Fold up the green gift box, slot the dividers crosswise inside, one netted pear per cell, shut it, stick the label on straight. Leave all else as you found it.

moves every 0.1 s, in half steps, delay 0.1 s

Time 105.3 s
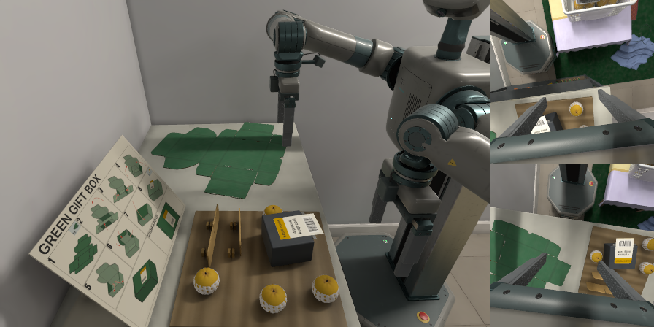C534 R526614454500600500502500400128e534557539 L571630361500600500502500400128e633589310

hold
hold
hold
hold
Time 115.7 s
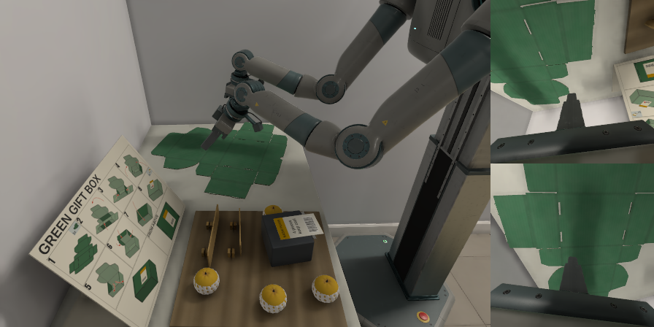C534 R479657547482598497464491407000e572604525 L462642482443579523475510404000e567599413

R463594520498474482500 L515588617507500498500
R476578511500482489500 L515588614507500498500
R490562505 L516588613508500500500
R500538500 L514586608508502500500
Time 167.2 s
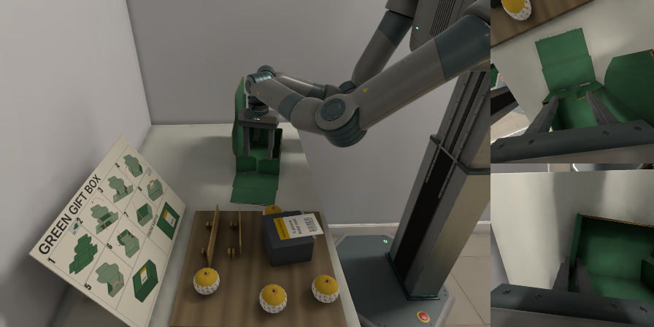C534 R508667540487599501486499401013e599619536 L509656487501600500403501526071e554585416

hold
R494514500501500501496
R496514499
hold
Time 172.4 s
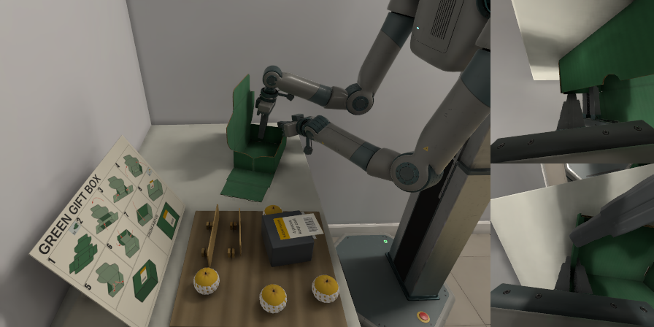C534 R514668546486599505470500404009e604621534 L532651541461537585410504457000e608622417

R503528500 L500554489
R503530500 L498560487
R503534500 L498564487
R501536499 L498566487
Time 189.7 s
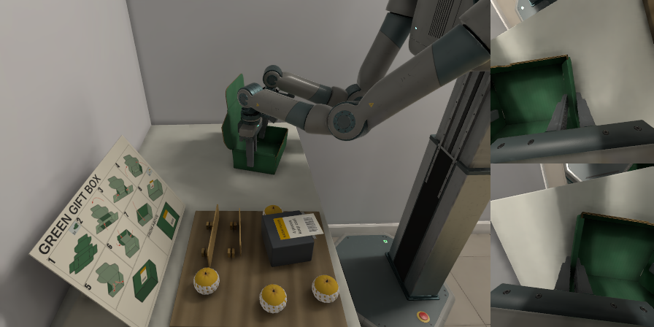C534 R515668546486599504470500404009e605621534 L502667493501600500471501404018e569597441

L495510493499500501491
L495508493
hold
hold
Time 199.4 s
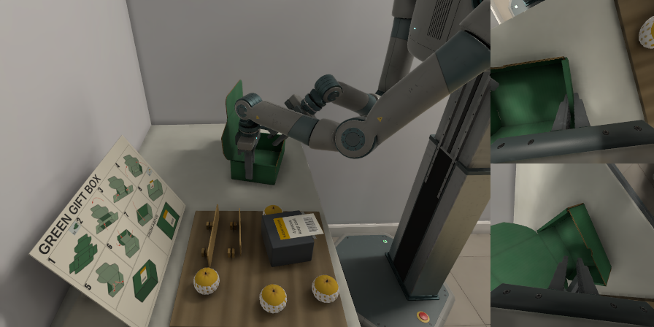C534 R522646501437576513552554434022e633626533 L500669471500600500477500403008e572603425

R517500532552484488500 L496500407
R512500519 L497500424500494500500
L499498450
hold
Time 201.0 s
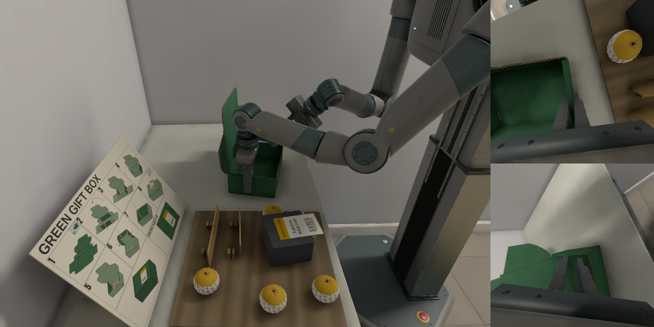C534 R525647504440575526559564451022e629626535 L499669456500600500481500402025e574604415

hold
hold
L501492501
L501456501
L501416501500502500500
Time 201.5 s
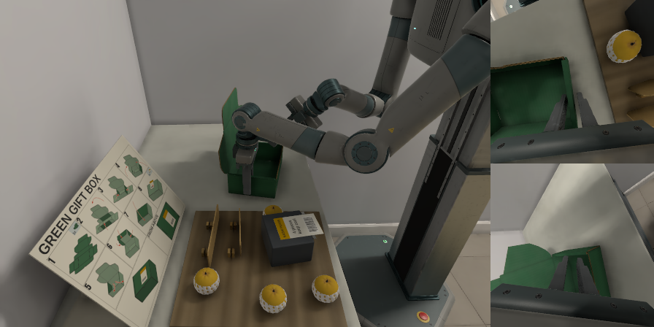C534 R525647504440575526559564451022e629626535 L499667456500600500481500402025e574604415

L501384499500518500500
L502376491500538500500
L504396466500558500500
L507428433500568500500
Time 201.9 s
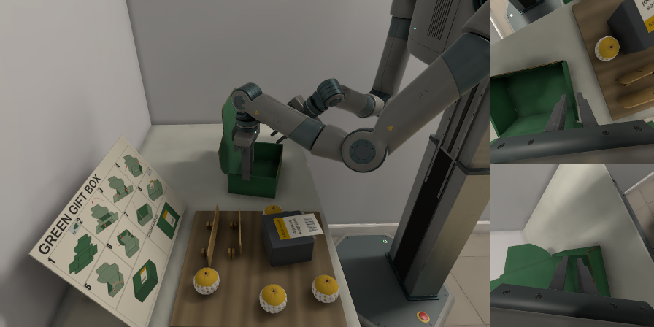C534 R525647505440575526559564451022e629626535 L499649455499600500465500406025e570601411

L506460399500574500500
L505482379499576499500
L491494374500576500500
L472500377500574500500
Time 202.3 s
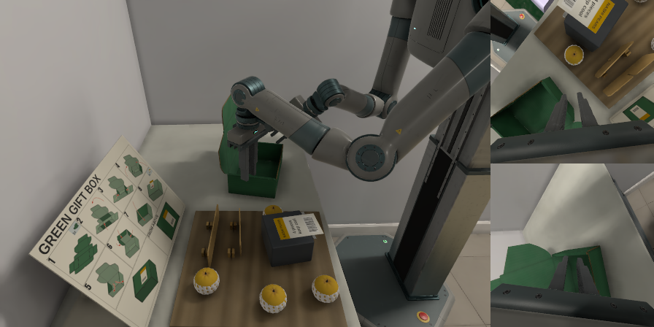C534 R525647504440575526559564451022e629626535 L499645438499600500431499428025e569597393

L449504385501574499500
L432508391500576500500
L419510396500576500500
L415514397500576500500
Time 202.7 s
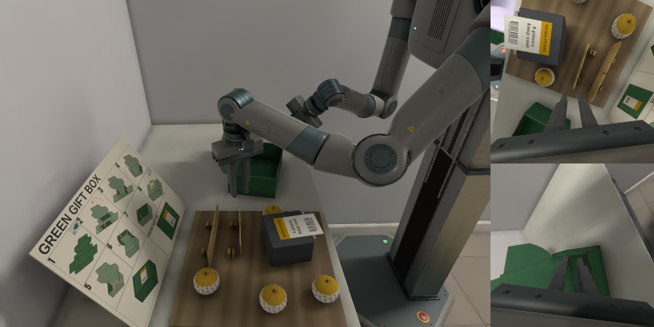C534 R525647504440575526559564451022e629626535 L489646420500600500407500462025e565588382

L415520397500576500500
L423528404500572503500
L445522430500552503500
L470514462
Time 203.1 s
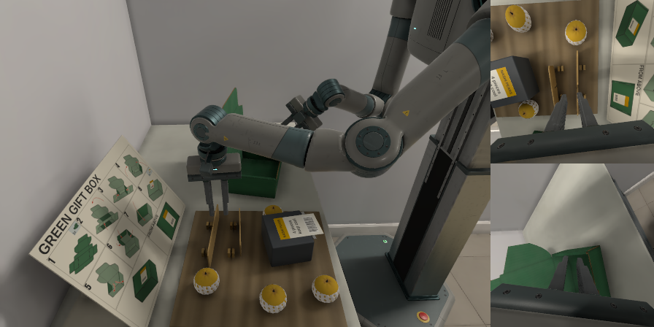C534 R525647504440575526559564451022e629626535 L477650405501600501400501500025e558579379

hold
L500500500499504501500
hold
hold
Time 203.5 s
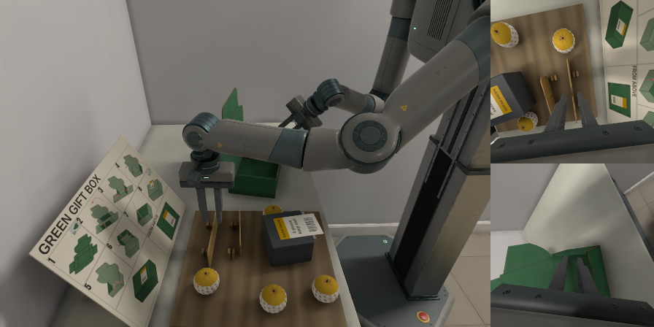C534 R525647504440575526559564451022e629626535 L475651403500600501400500505025e557578379

hold
hold
hold
L502496504
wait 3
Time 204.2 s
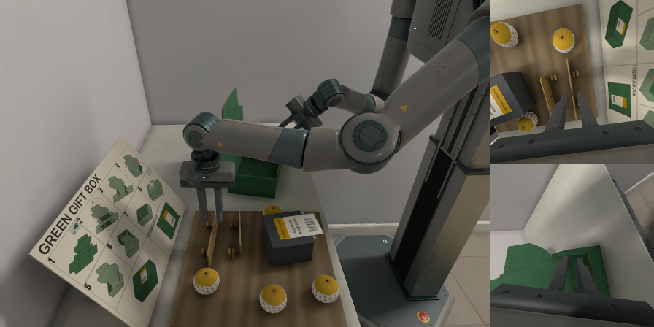C534 R525647504440575526559564451022e629626535 L475651403500600501400500505025e557578380

L503520503
L503542506
L505562507
L505564507499502501500
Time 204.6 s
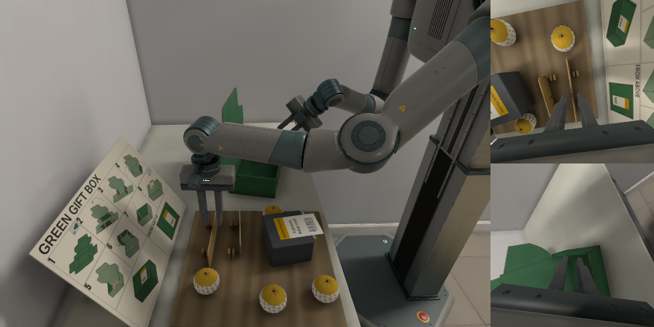C534 R525647504440575526559564451022e629626535 L475656404500600501400500505025e557579382

L505548507
hold
hold
hold
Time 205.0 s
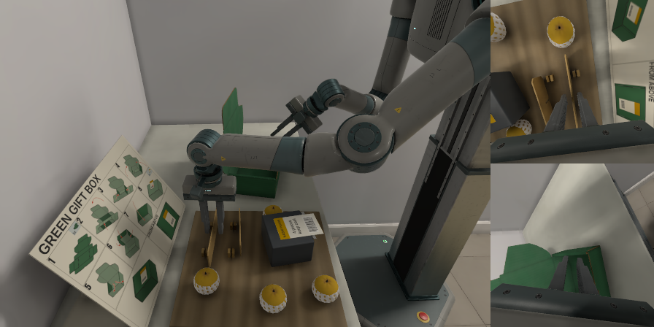C534 R525647504440575526559564451022e629626535 L475663404500600500400500506025e557581384

hold
L501498501500500500494
hold
L501496501500500500494
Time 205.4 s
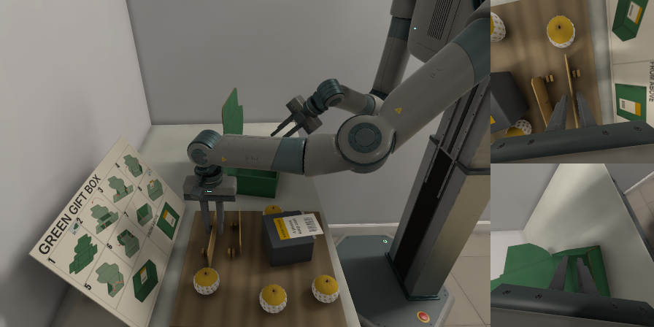C534 R525647504440575526559564451022e629626535 L475663404500600500400500506019e557581384

L501496501500500500494
L503496503500500500494
L501498501500500500495
L503498503500500500496
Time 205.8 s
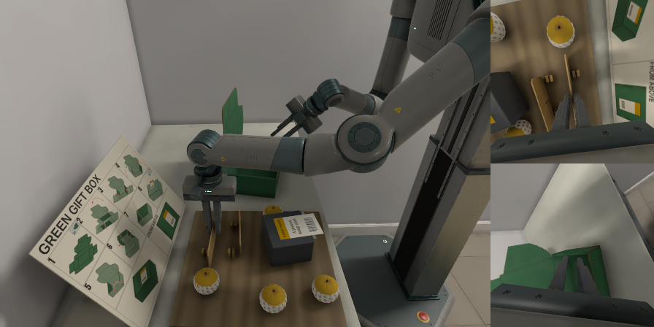C534 R525647504440575526559564451022e629626535 L475663404500600500400500506007e557581384

L501498501500500500497
hold
L504496501499500501497
hold
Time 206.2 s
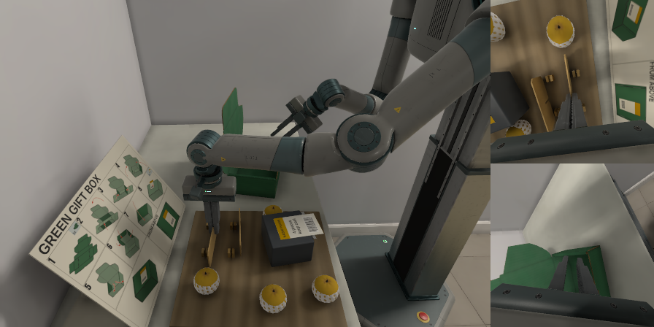C534 R525647504440575526559564451022e629626535 L475663404500600500400500506002e557581384

hold
L501498501500500500504
L501498501
hold
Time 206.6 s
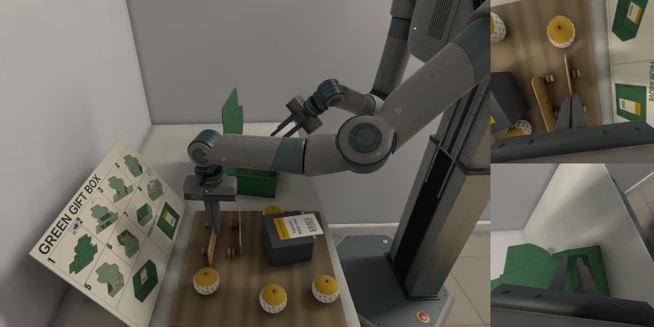C534 R525647504440575526559564451022e629626535 L475663404500600500400500506002e557581384

hold
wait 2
R500500506487494493500 L501460501
R498502509475488485500 L501424501
R496500513465484479500 L503390503
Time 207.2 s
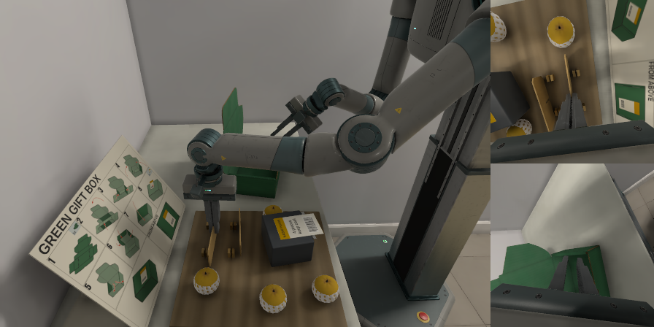C534 R524647505441578521562560450022e629626536 L475659404499600500400499506002e558580382

R496500513461482478500 L509382508500502500500
R496498513459482476500 L530402530
R495496512459482476500 L553432554500504497500
R495496512459482476500 L577466582500506497500
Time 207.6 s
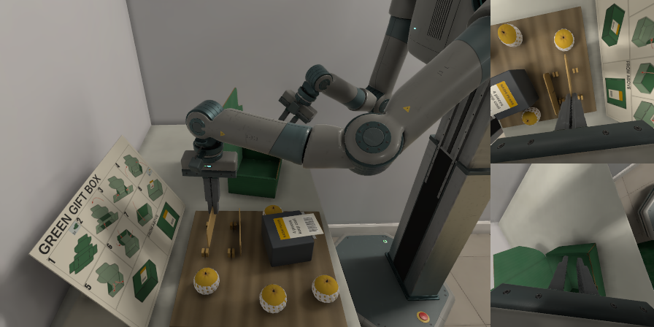C534 R523647507451587497574540445022e625625543 L478643408499600500400499507002e559578377

R498496511461482478500 L590484597500506497500
R498496511459482476500 L595494607501506499500
R498494511461482478500 L594498611501506499500
R496494513462478479500 L584500616501506499500
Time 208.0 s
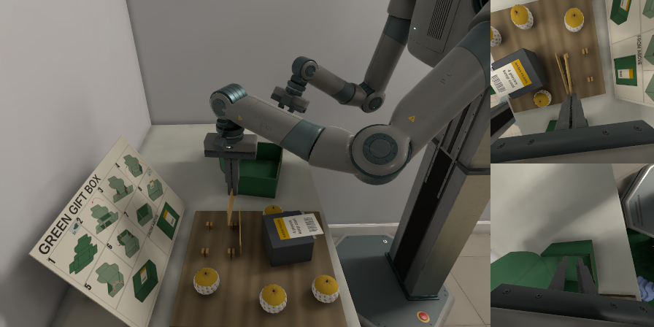C534 R523647508464590474583518447022e620624549 L492641423499600500401499510002e564585378

R492496514465474484500 L571500620501506499500
R487498518471468490500e459486541 L553500628500506500500
R482502519476462497500 L539502634499506499500
R480504522479458502500 L528500640500506500500
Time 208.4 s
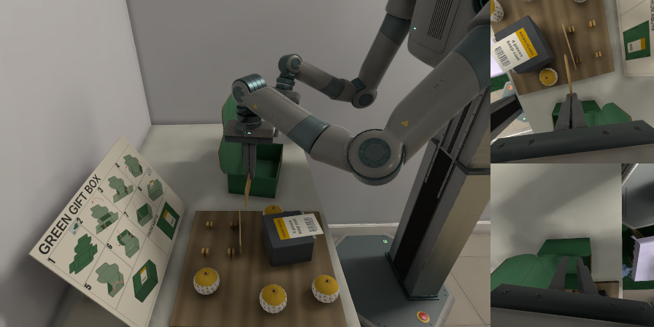C534 R521647511477586454591503460022e614622556 L502641443500600500401500514002e564590387

R480506522482458505500 L523500641500506500500
R484504518487468505500 L520500641500506500500
L518500642500506500500
L518500642501506501500
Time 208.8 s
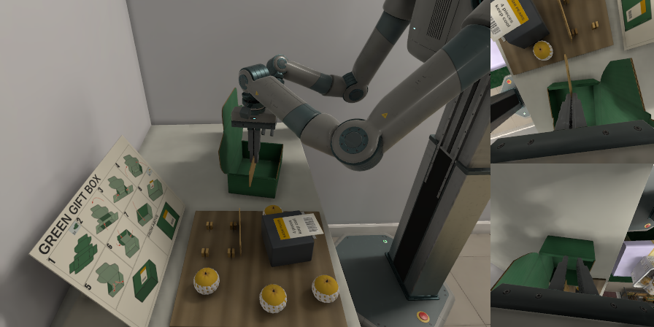C534 R518648514485581444597502478022e608619562 L505642466500600499401500517002e560591403

L518500634501506501500
L514498597
hold
hold
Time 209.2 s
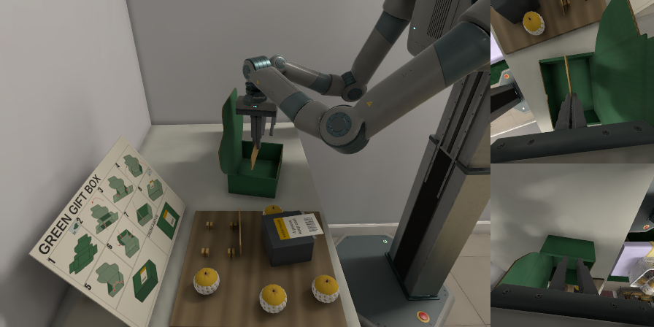C534 R518648514485581443598503478022e608619563 L507642483500600499402500520002e558590417

R503498497
hold
hold
hold
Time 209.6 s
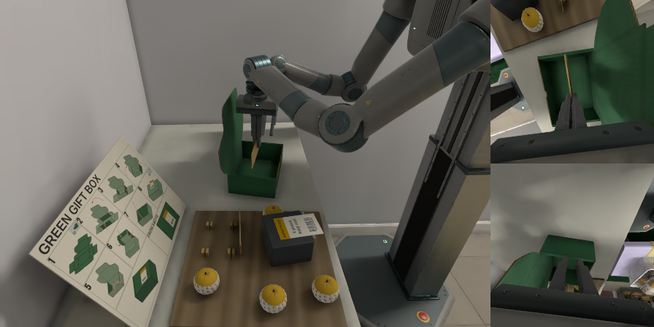C534 R518648514485581443598503478022e608619563 L507642484500600500402500520002e558590418

hold
L501498496
hold
L503498494
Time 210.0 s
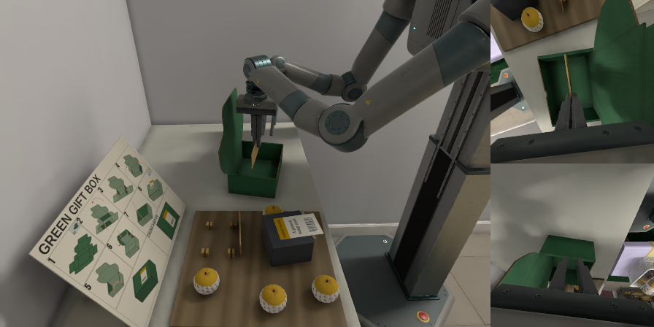C534 R518648514485581443598503478022e608619563 L507642484500600500402500520002e558590418

hold
hold
hold
R482498484 L503520500500502500500
R465500470500502500500 L501544501501502499500
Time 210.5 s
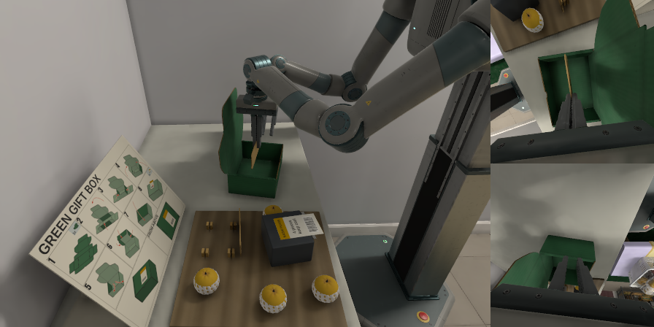C534 R518648514485581443598503478022e608619562 L507642483500600500402500520002e558591417

R461508453 L501568501
R470520447 L500580500
R484542444e488506457 L501584499
R489556444e497508453 L504580498
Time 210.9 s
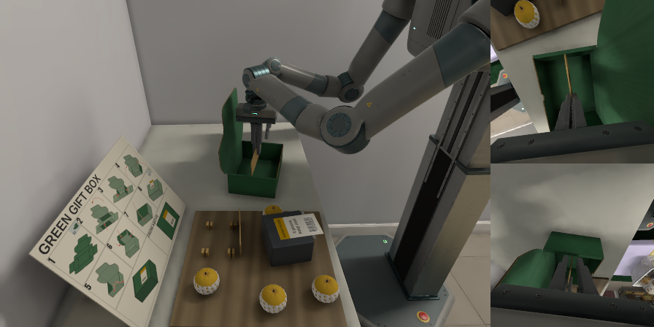C534 R512650508485581443597502478022e603618559 L507651484501600500402501520002e560592418

R492566447 L504570498
R492564449 L504556498
R494548465 L501536499
hold
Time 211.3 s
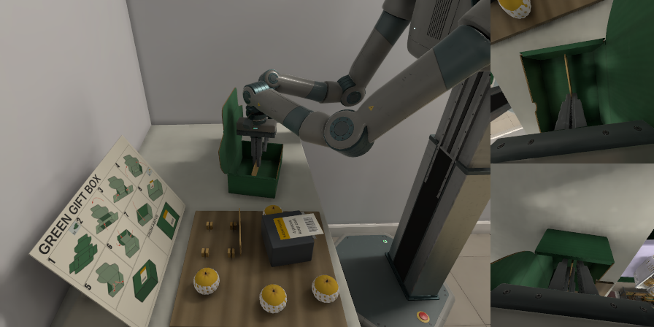C534 R510660499485581443597502478022e603620551 L507664484501600500402501520002e563596420

hold
R503500497499500501486
hold
hold
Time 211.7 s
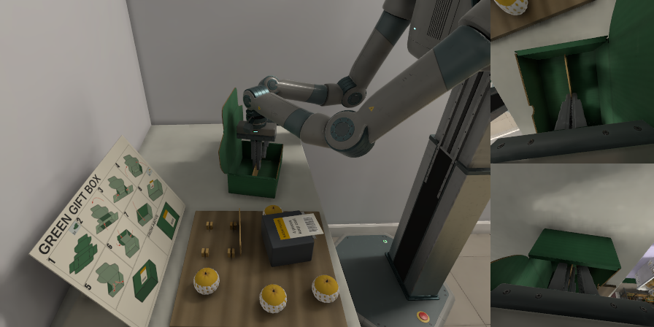C534 R510663497485581443597503478006e603620550 L507665484500600500402500520002e563596420

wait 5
R500496500
hold
hold
R501498499 L503500500500500500524
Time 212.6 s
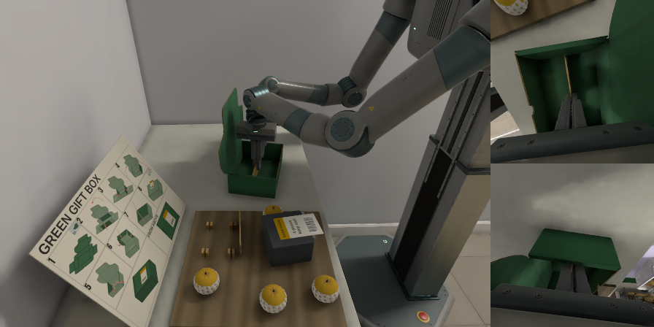C534 R510662497485580443597503478006e603620550 L507665484501600500402500520002e563596420

hold
hold
hold
L501472499
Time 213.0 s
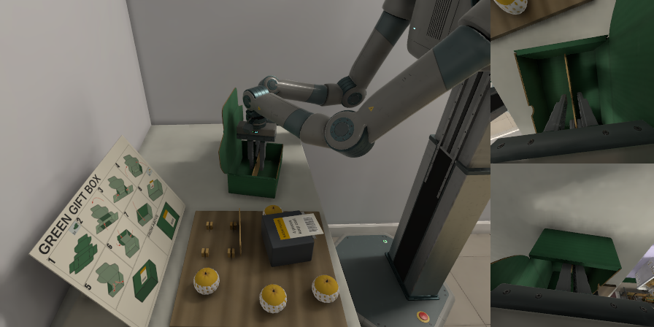C534 R510663497485580443597503478006e603620550 L507666484501600500402501520026e563596420

L501428499
L500392492501498501500
L499380480500494500500
L497400451500492500500
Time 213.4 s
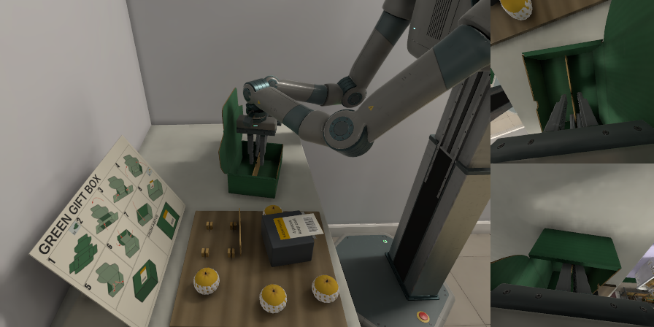C534 R510663497485580443597503478006e603620550 L507655483500600501402500520026e561593417

L491436413499490499500
L488468380499490499500
L486488359500490500500
L486494353500490500500
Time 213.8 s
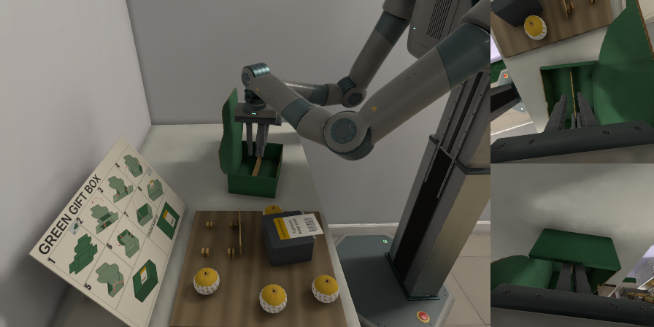C534 R510663497485580443597503478006e603620550 L505645470500600500401500515026e561592405

L485498351500490500500
L484498352500490500500
L483500351500490500500
L481502352500490500500
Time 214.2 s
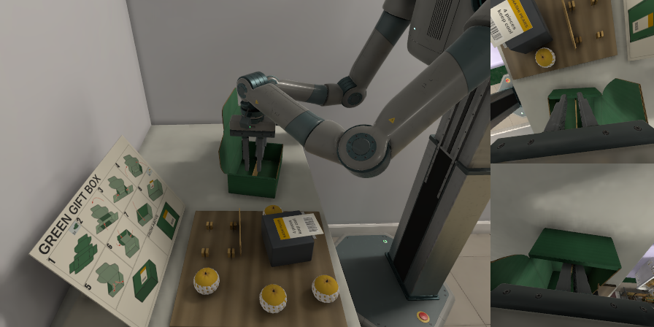C534 R510662497485580443597503478006e603620550 L502645447500600501400500509026e565591387

L478504352499490499500
L477508354499490499500
L474512354500490500500
L473520355500490500500
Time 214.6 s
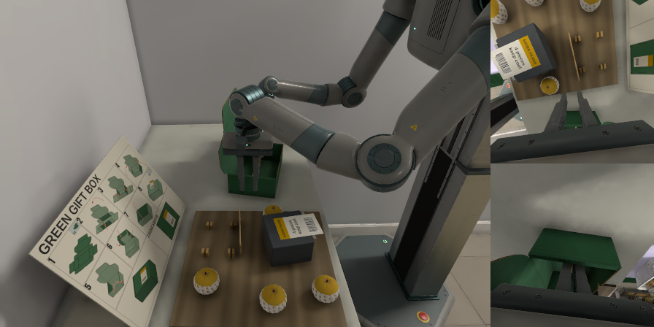C534 R510662497485580443597503478006e603620550 L499646423501600500400501504026e569588374

L472530360499490501500
L478530385499490501500
L487522426
hold
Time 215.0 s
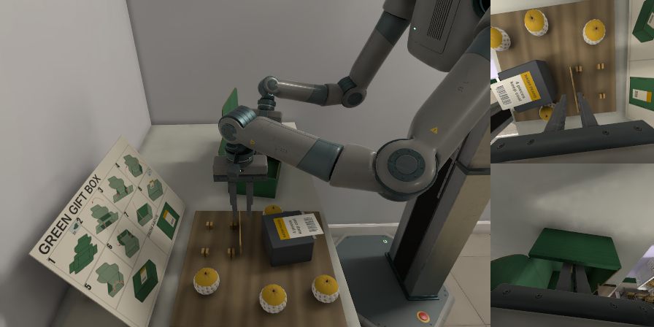C534 R510662497485581443597503478006e603620550 L494650402501600501400501498026e571585366

hold
hold
hold
hold
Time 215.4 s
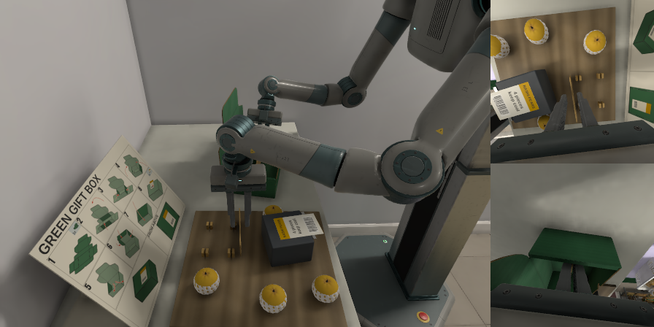C534 R510662497485581443597503478006e603620550 L494651399500600500400500497026e572585365

hold
L503496503
L502496504
hold
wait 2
